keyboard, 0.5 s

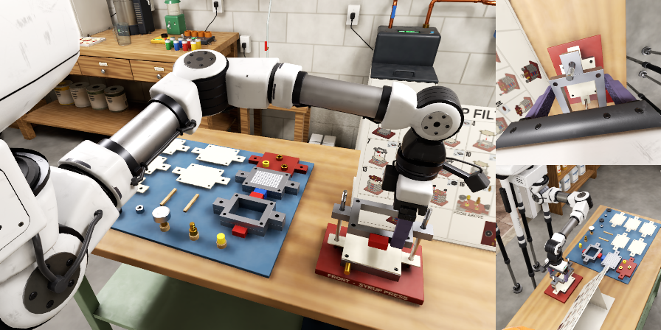R 267 439 434, 0 100 1, -37 1 -93, 90. Base. Camera 567, -2 57 82, 100 3 0

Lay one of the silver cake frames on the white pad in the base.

> f59 x12
